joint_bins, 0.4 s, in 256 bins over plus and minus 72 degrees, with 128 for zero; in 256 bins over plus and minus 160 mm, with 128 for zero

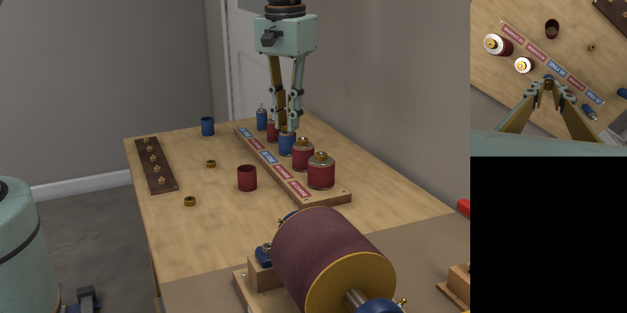R joints 87 32 107 0 41 -27, 64 -724 911, 0 0 -100, 87 49 0, 24. Torso joints 19. Base. Camera -930 -314 1300, 88 -24 -41, -29 -95 -6

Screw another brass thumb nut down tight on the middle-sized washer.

128 128 128 128 128 191 23 128 128 128 128
